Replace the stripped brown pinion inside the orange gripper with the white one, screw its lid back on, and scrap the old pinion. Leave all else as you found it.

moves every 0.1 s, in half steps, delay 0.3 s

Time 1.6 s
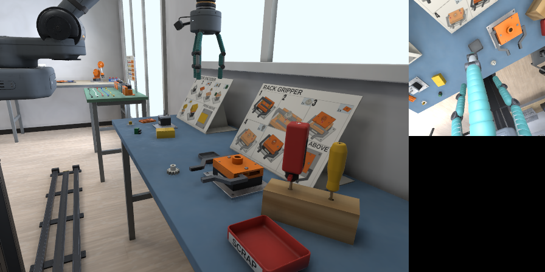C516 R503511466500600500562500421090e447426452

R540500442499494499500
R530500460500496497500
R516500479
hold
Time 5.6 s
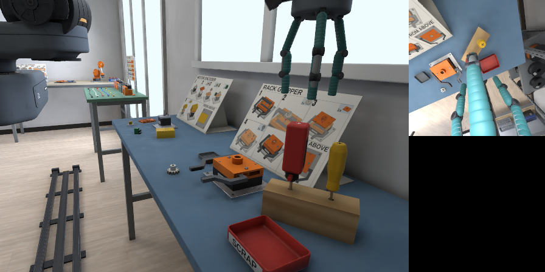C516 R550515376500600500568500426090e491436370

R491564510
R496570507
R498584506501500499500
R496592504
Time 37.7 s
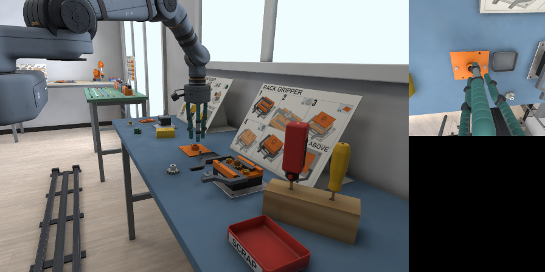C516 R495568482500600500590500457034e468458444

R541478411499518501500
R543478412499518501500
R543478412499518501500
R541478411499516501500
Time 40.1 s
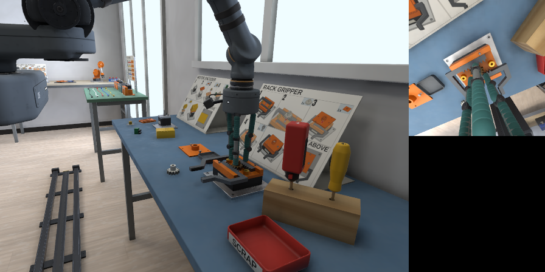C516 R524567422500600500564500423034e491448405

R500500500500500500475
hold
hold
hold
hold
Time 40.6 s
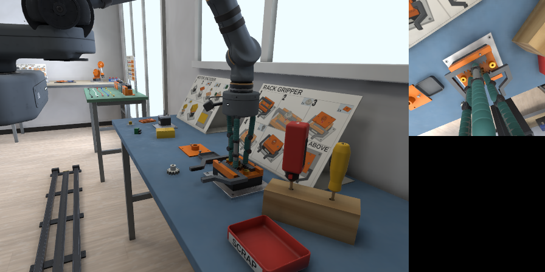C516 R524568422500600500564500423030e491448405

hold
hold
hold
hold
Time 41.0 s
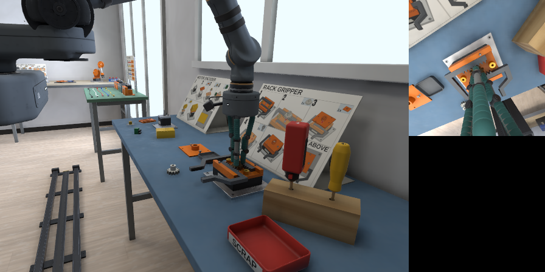C516 R524568422500600500564500423016e491448405

hold
R500488500
R500476500
R500464500
R500456500
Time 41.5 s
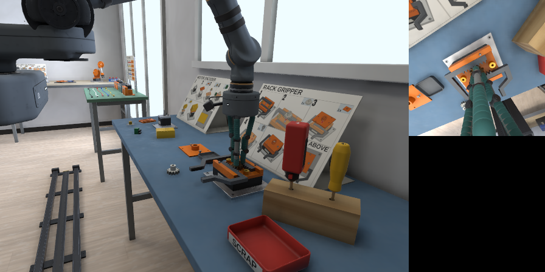C516 R524568422500600500564500423016e490447405

R496458489
R493466475
R490484451
R486502429
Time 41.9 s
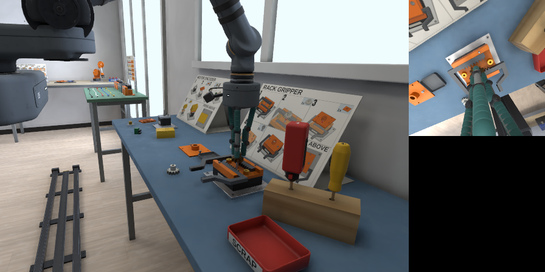C516 R524559422501600501564500423016e487441403

R482512412
R477514405
R477518405
R479524406
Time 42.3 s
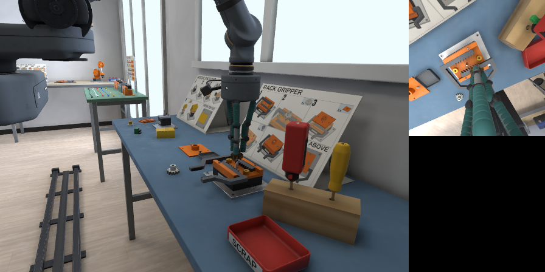C516 R522556412501600500564500423016e487437397

R482538415
R483554426
R487562448
R492560469
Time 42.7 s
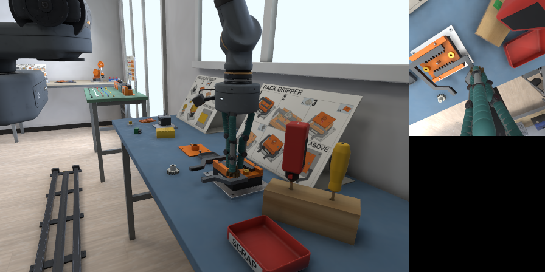C516 R516562389500600501564500423016e490436380

R496544486
R498530496
R500520500
R501516501
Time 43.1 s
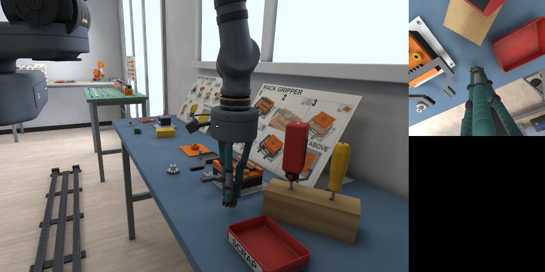C516 R514575379500600500564501423016e497445375

hold
R500502500
hold
hold
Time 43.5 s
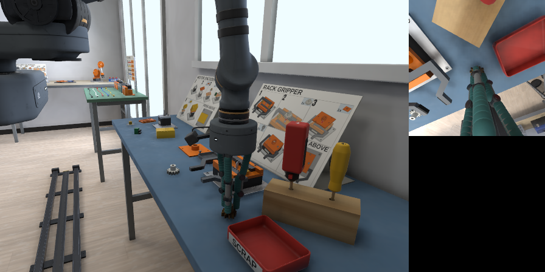C516 R514579379500600500564500423016e498448376

R500500500500500500518
hold
hold
hold
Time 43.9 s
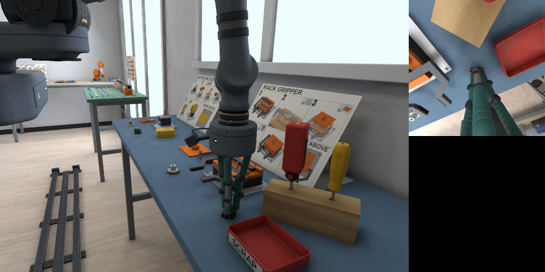C516 R514579379500600500564500423016e498448376

hold
hold
hold
hold
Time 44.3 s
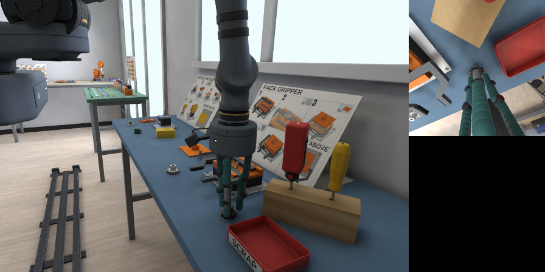C516 R514579379500600500564500423034e498448376

R500482500
R499462501
R495444509
R487438521500498500497
R471452541
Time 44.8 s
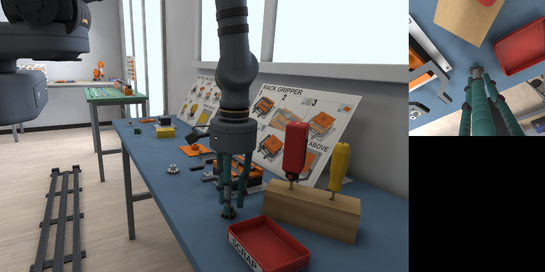C516 R514576379500600500564500423034e498447375

R457472564499496501500
R447488581499494501500
R440498589500494500500
R439500590501494501500
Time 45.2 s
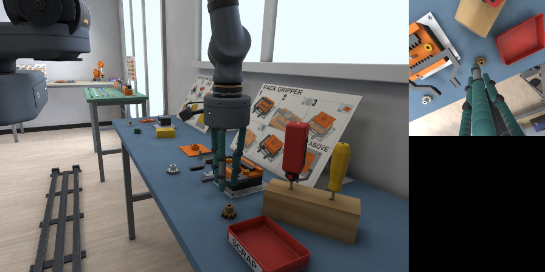C516 R508565387501600500565500424031e489435382

R440500589501494501500
R440500589500494503500e462498576
R439500590500494500500e455500575
R439500590500494500500
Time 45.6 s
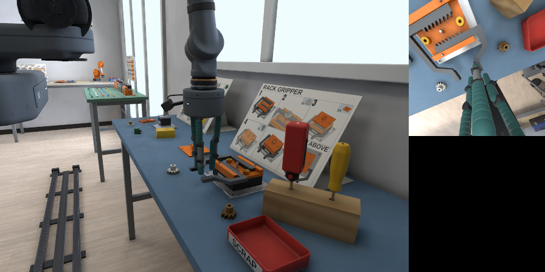C516 R497564404501600500569500427031e484433395

R440500589
R444502584501496501500
R449508575501494501500
R466516550
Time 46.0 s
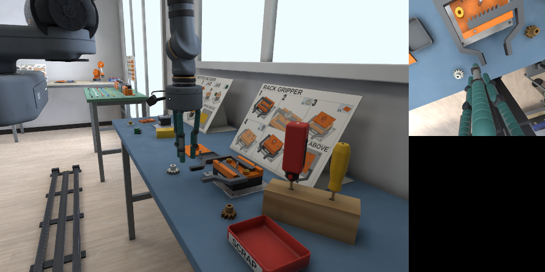C516 R482564426501600500572500430031e472433417

R480522528500498500500
R494514510
R500504503
hold
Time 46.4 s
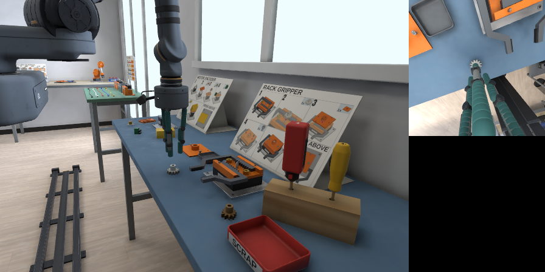C516 R474568438500600500574500432031e466436428

hold
R500504497500510500500
R502510494500522500500
R502516494500522500500
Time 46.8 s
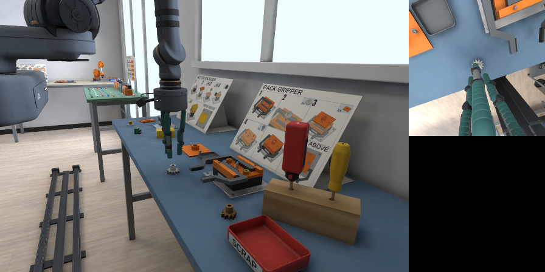C516 R474568438500600500574500432031e466437428

R502522494500518500500
R501530496500512500500
R500538500
R500534500
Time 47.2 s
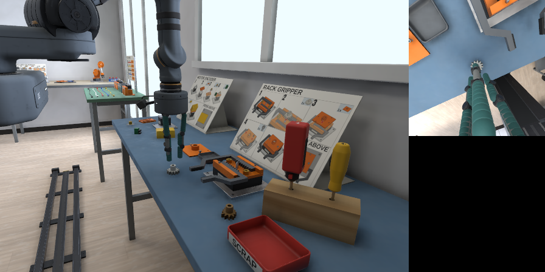C516 R474571437500600500563500422031e468439430

R500524500
R500512500
hold
R500500500
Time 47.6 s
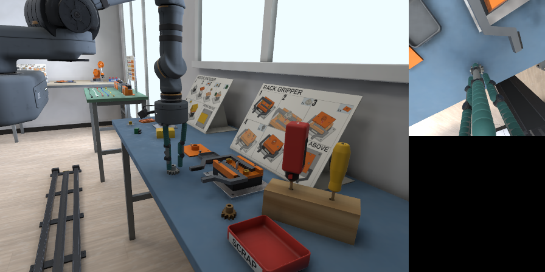C516 R474579437500600500561500421031e471446432

R500500500500500500477
hold
hold
hold
hold
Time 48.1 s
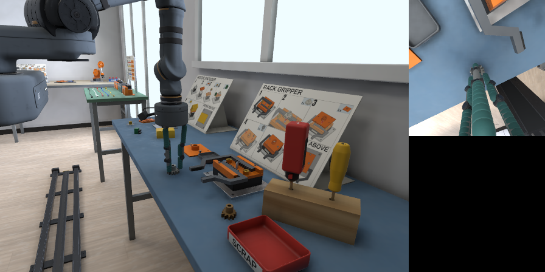C516 R474579437500600500561500421027e471446433

hold
hold
hold
hold
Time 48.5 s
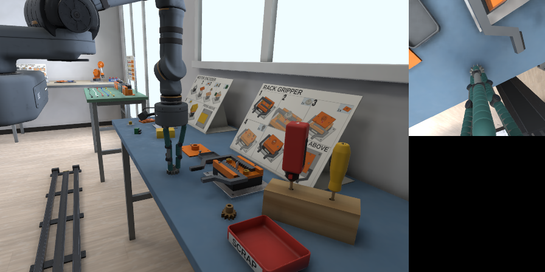C516 R474579437500600500561500421016e471446433

hold
R500482500
R504462498
R519448493
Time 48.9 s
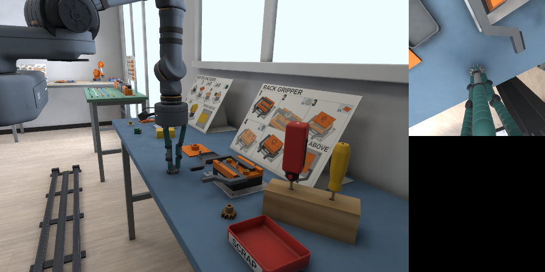C516 R474579437500600500561500421016e471446433

R540442488500498500500
R565444480
R585450474
R596460470499498501500
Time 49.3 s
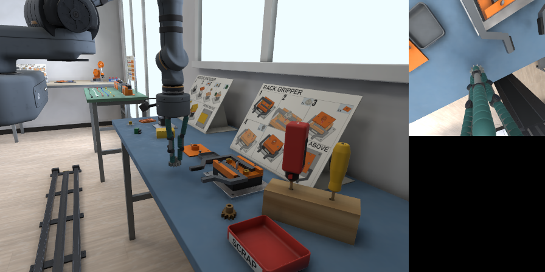C516 R479568436501600501562500421016e470437426

R599468470
R602476470
R602480470500498497500
R596486470
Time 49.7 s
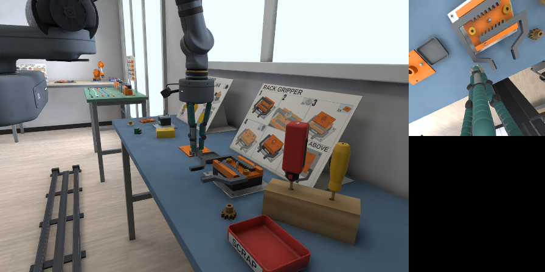C516 R498559430499600500563501422016e476434412

R586492475500498497500
R561506482
R535516491
R514514496
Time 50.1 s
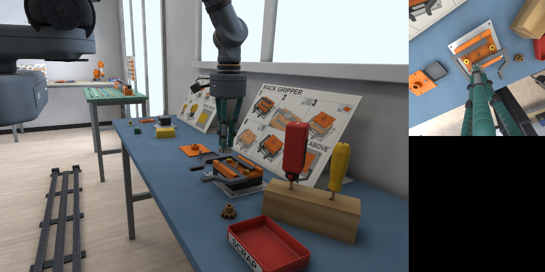C516 R519556423499600500564501423016e485438404

hold
R497500500500500500500
hold
hold
